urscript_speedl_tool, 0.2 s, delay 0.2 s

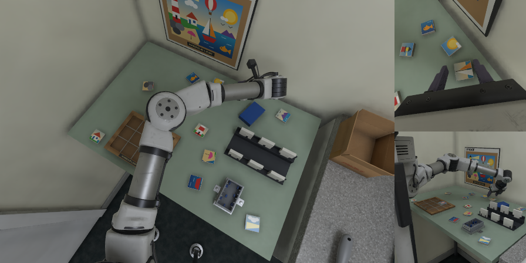R 150 665 455, -40 76 52, 80 1 60, 60. Base. Camera 1561, -1 93 36, 100 1 0

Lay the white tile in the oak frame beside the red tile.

speedl(in_tool([0.000, 0.000, 0.000, 0.00, 0.00, 0.00]), a=5)
rq_move(117)
set_base([0.000, 0.000, 0.00])
